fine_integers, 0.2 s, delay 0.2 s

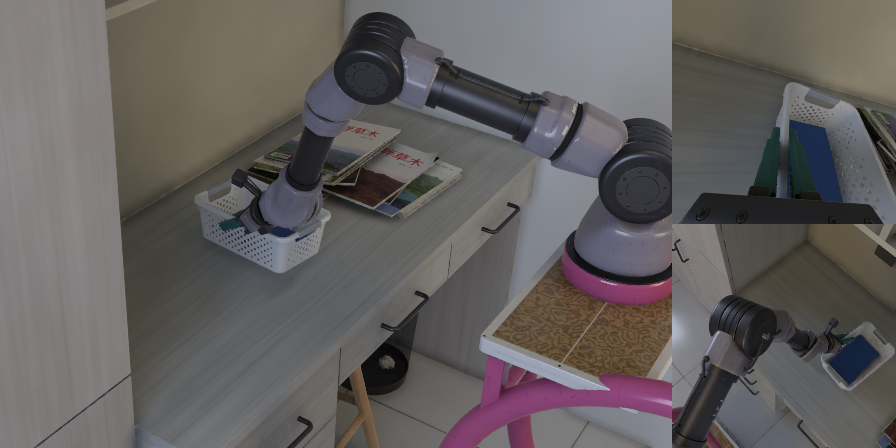R 981 -58 85, 78 -23 -59, -8 -96 27, 10. Camera -132 1379 1199, 44 -73 -52, -84 -54 5
98103,-5797,8490,25726,638,12537,1037

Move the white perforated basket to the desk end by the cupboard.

97847,-4540,11380,25631,700,12533,0
